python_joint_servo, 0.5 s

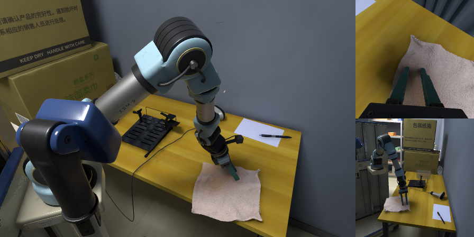R joints 98 48 21 120 58 -28 135, 200 -681 18, -12 -47 -87, -97 24 1, 29. Torso joints 643. Camera -304 -325 695, 79 -21 -57, -27 -96 -3
arm.servo_j([1.713, 0.836, 0.365, 2.094, 1.016, -0.488, 2.358])
arm.gripper.move(0.029)
torso.move(0.643)

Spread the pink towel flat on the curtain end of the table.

arm.servo_j([1.549, 0.903, 0.278, 1.846, 1.376, -0.414, 2.068])
